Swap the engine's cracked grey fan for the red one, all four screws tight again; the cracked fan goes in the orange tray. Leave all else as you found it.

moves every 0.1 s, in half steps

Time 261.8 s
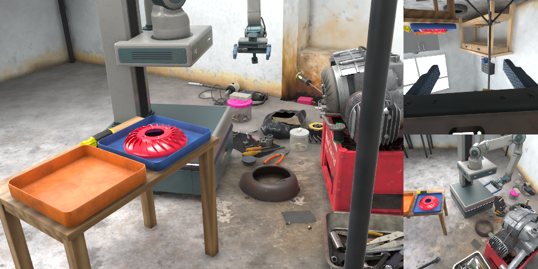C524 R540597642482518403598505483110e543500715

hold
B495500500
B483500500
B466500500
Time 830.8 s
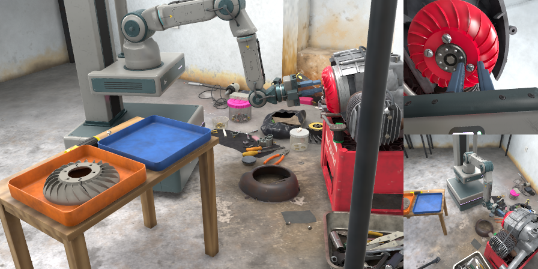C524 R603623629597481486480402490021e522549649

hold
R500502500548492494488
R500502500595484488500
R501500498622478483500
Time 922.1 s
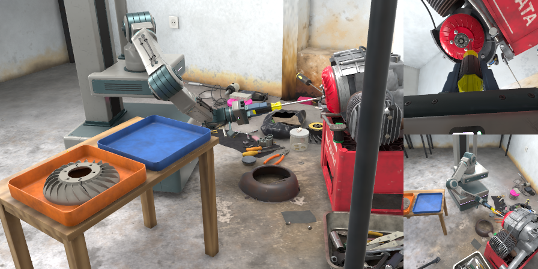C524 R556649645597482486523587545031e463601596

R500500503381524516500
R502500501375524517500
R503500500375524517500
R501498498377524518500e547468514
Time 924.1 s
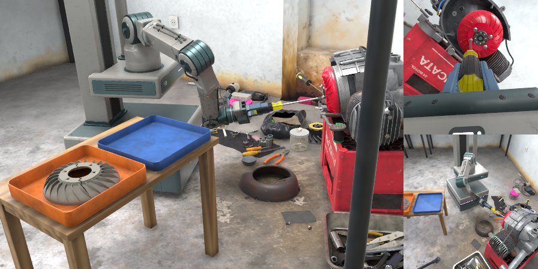C524 R557648644597482487478422442031e490584605

R499496494
hold
R504498498
R508500503
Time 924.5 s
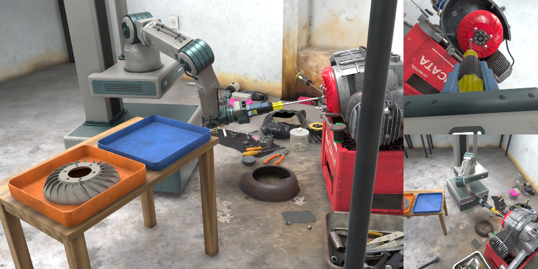C524 R557648644598482487478422442031e490583605

R508500503
hold
hold
R503498500543494493500
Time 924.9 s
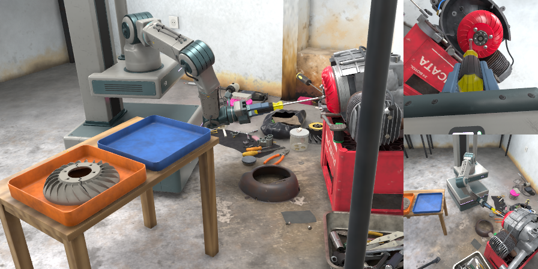C524 R558648644597482486477423441031e490584606

R503500500587486486500
R503500500610480482500e438538469
R502500501612480483500
R502498501612480483500
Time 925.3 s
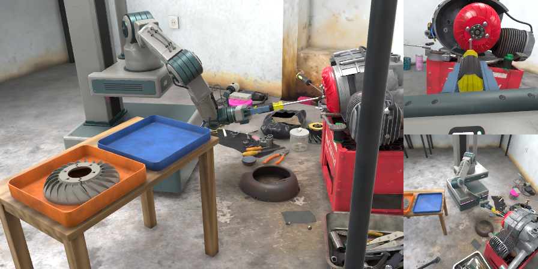C524 R558648644597482486483486402031e480590601

R503498502612480483500
R502498501612480483500e442540483
R502498501612480483500
R503498500612478483500
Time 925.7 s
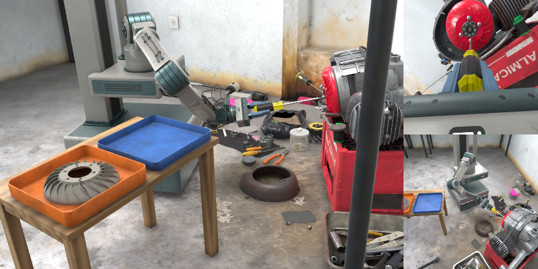C524 R558649645597482485499561420031e469598597

R502496501612478483500
R502496501612478483500
R502496501610480482500e477518500
R503496500610480482500e490508500
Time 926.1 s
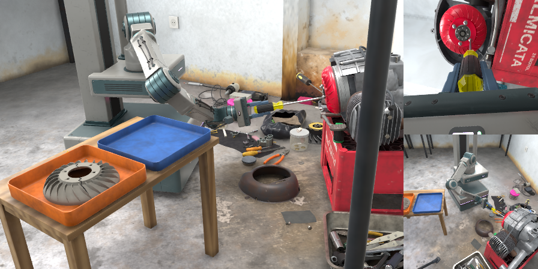C524 R558648645597482485516598486031e461604596

R501496498610480482500e500500500
R501496498612478480500e503498500
R501496498605480483500e503498500
R501496498568488487500
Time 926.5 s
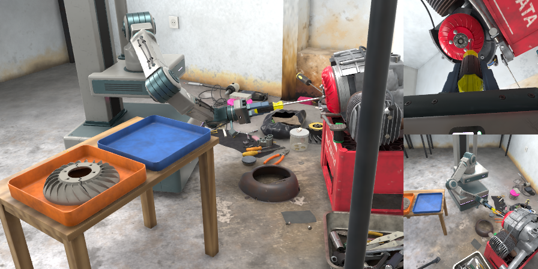C524 R558648645597482486523579558031e461603596

R501496498529496492500
R494498501505500496500
R487500500491502498500
R487502500451510505500
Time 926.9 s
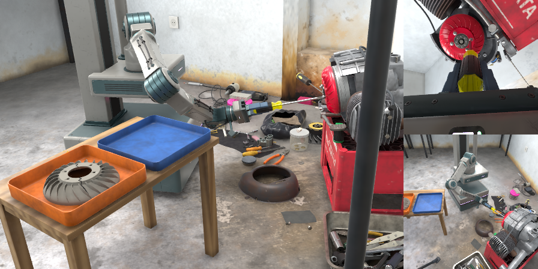C524 R557648645597482486523576561031e460603596

R496500499407520512500
R500500500382524518500
R501500498377524518500
R501500498377524518500
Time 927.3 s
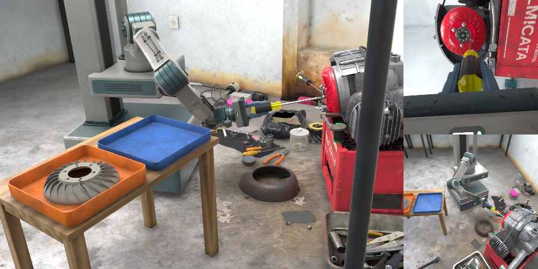C524 R556648644597481486516597481031e469598597

R501500498375524517500
R501500498375524517500e552466515
R501500498377524518500
R501500498377526518500
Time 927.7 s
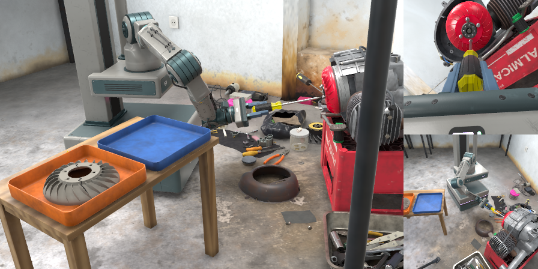C524 R556648644597481486497549413031e480590600

R501500498377526518500
R501500498375526517500e550470526
R500498500375524517500e526482515
R500500500377524518500e509494505
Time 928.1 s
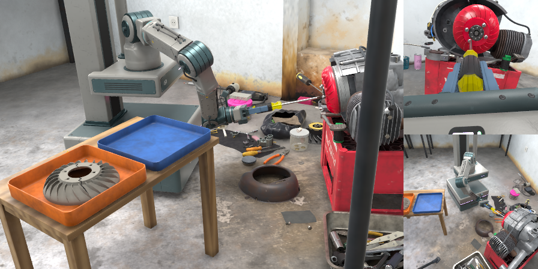C524 R556648644597481486480464409031e489585605

R502500501382524518500e500500497
R504498501415518512500e491504493
R506496499452510506500
R504500501
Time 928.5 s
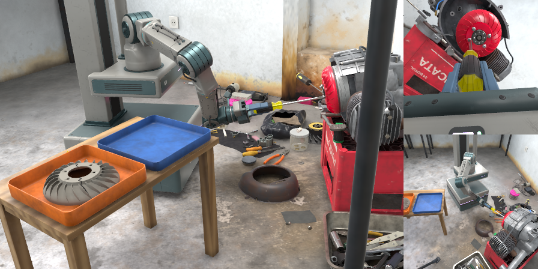C524 R557648644597481485476423441031e489585605

R503502502494500501500
R503502502
R502502504
R504502505
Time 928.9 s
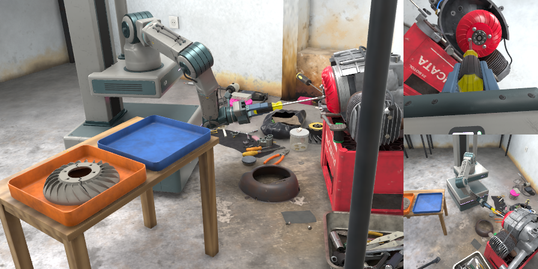C524 R557648644597481485476422442031e489586605

R504502505
R503500502
R505500504
R506498499
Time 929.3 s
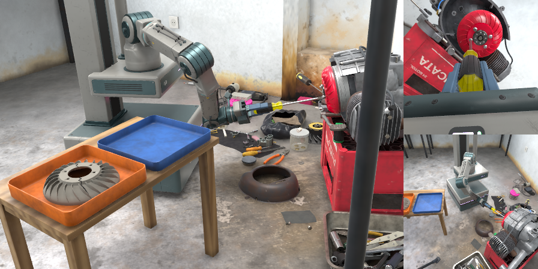C524 R557649645597481485476422442031e490586606

R508496496
R508494493
hold
hold
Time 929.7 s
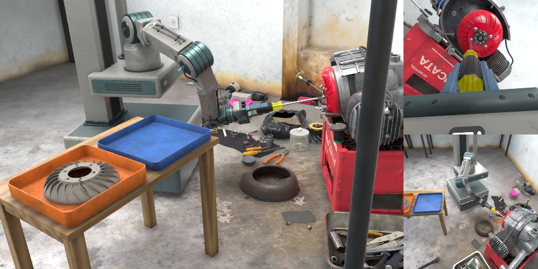C524 R557648644597481486477422442031e489585605

hold
R505496496
R501496496
R501496496
R501496496e494500495
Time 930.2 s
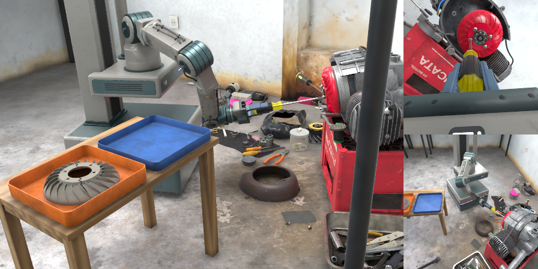C524 R557648644597482486477422442031e489584605

R501496496e494500495
R501496496e495500496
R501496496
hold
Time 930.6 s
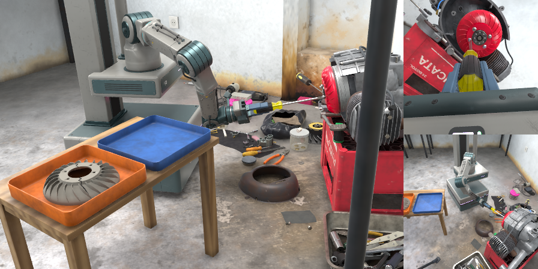C524 R557647643597481486477422442031e488584604

R507498501
R509502507
hold
R505502504
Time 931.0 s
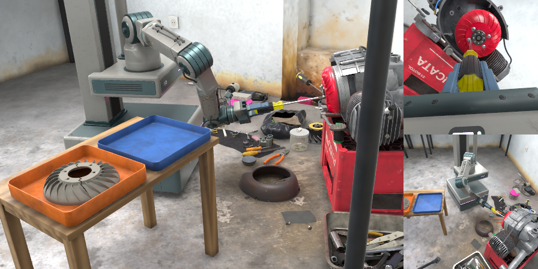C524 R557648644597480484475422442031e489586605

hold
hold
R496500502
R488500503
hold
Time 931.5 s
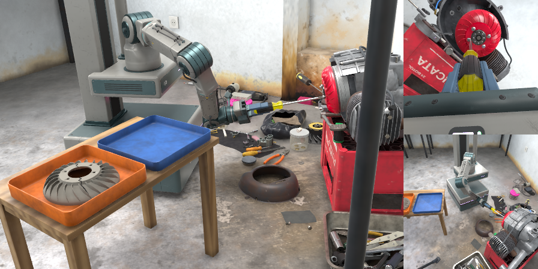C524 R557648644597481485476422442031e489585605

R496500499
R501500498
R502500497
R504500498
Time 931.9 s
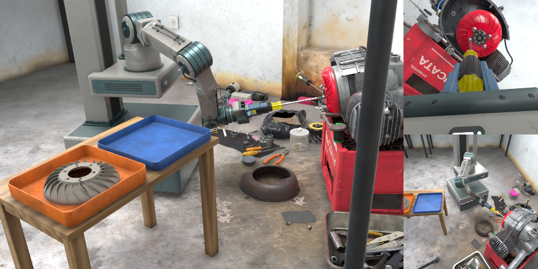C524 R556648644597481486477422442031e489585605

R506498499
R503500502
R503500502
R504502505
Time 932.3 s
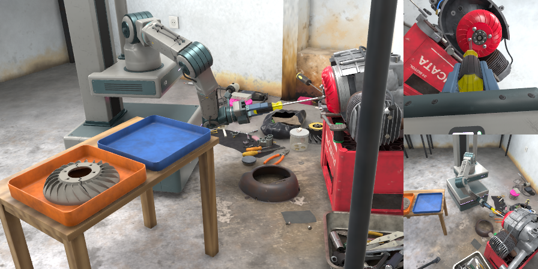C524 R557648644597481485476422442031e489585605

hold
R504502505
hold
R504502505
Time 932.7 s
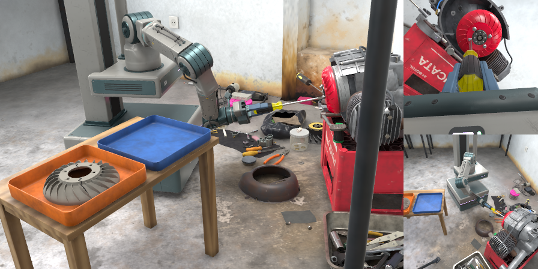C524 R557649645597481485476422442031e489586605

R505500504
R506498499
R506494495
R504494495499498502500
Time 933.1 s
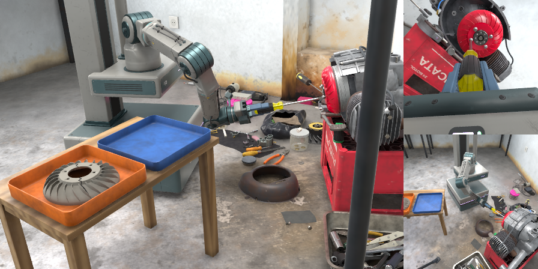C524 R558649645597481485476422442031e489586605

hold
hold
hold
R503498500543492493500
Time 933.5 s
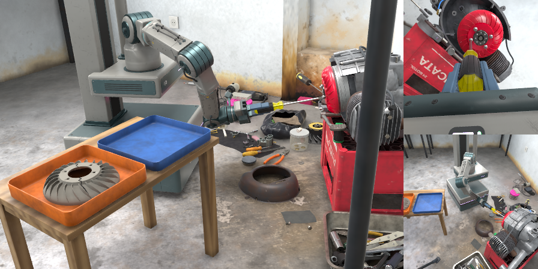C524 R558648644597482486477422442031e489585605

R503500500587484486500
R503500500610478482500e439538471
R502498501612478483500
R502496501612478483500
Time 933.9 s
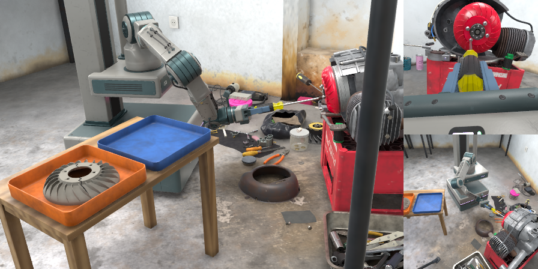C524 R558648644597482486484487402031e479591600

R503496502611480485500
R502498501610480482500e444542487
R502498501612480483500
R503498500610478482500
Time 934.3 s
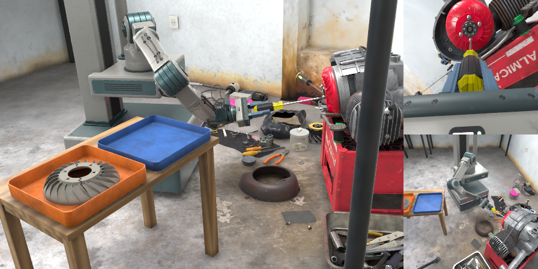C524 R558648645597482486499561421031e468598597

R502496501610478482500
R502496501612478483500e468526498
R502494501612478483500e480516500
R501496498612478483500e494506501
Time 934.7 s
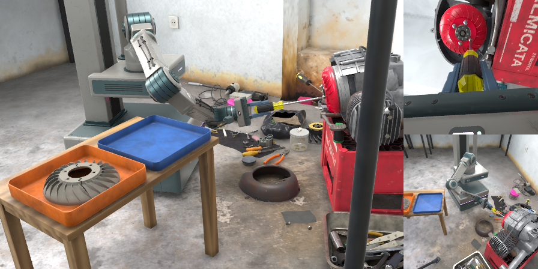C524 R558648645597482486516598487031e461603596

R501496498612478483500e494504501
R501498498610480482500e506498502
R501498498603482484500e499504502
R501498498567488489500
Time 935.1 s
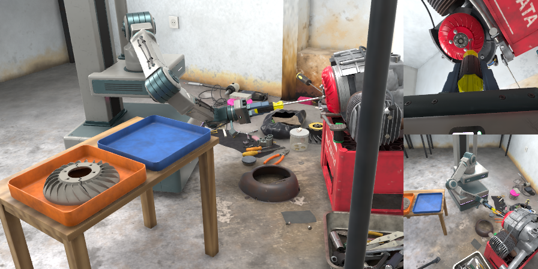C524 R558648645597482486523579557031e461603596

R501498498529494495500
R494498501
R486500502493502499500
R486502502451510505500
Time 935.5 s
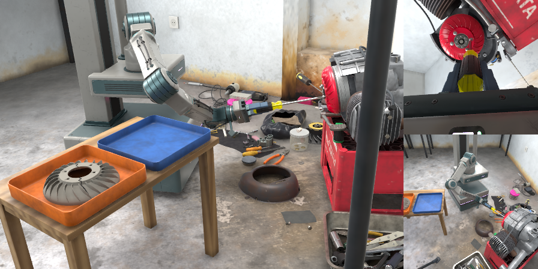C524 R557648645597482486523576561031e459604596

R494502501407518512500
R502502501381524516500
R503502500378524517500
R503502500377524518500
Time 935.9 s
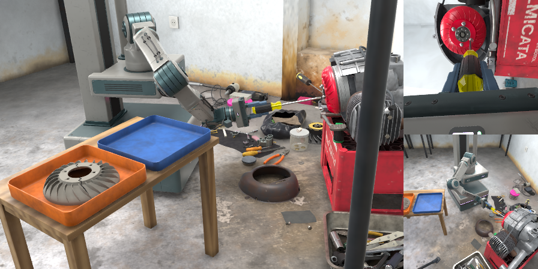C524 R556648645597481486518598492031e468598597

R503500500375524517500
R502500501375524517500e552470515
R502500501375524517500
R502500501377526518500
